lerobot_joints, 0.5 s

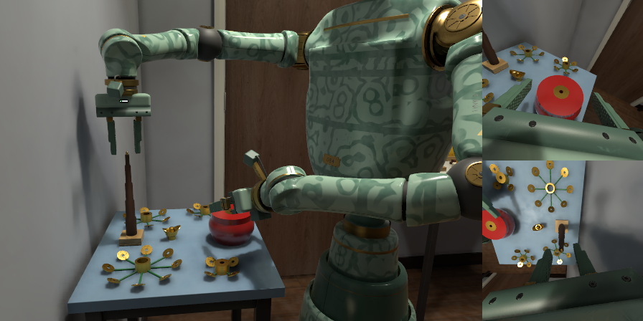R joints 99 16 -105 52 -108 96 -79, 614 -160 227, 0 0 -100, 100 -9 0, 40. L joints 38 30 -67 97 -97 38 -70, 390 -47 98, 5 -91 -42, -100 -4 -1, 110. Torso joints 369. Base. Camera 744 632 383, -46 -86 -23, -88 47 2
{"right_j1.pos": 98.5, "right_j2.pos": 15.7, "right_j3.pos": -105.2, "right_j4.pos": 52.0, "right_j5.pos": -108.2, "right_j6.pos": 96.4, "right_j7.pos": -79.0, "right_grip.pos": 36, "left_j1.pos": 38.0, "left_j2.pos": 30.3, "left_j3.pos": -67.4, "left_j4.pos": 96.8, "left_j5.pos": -96.7, "left_j6.pos": 38.4, "left_j7.pos": -70.2, "left_grip.pos": 100, "t1.pos": 369.0, "forward.pos": 0.0, "left.pos": 0.0, "turn_left.pos": 0.0}

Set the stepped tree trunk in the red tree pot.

{"right_j1.pos": 92.5, "right_j2.pos": 14.9, "right_j3.pos": -105.0, "right_j4.pos": 50.2, "right_j5.pos": -109.0, "right_j6.pos": 90.4, "right_j7.pos": -76.8, "right_grip.pos": 36, "left_j1.pos": 36.9, "left_j2.pos": 25.5, "left_j3.pos": -68.3, "left_j4.pos": 90.8, "left_j5.pos": -96.0, "left_j6.pos": 37.1, "left_j7.pos": -73.5, "left_grip.pos": 100, "t1.pos": 369.0, "forward.pos": -0.1, "left.pos": 0.1, "turn_left.pos": 0.0}
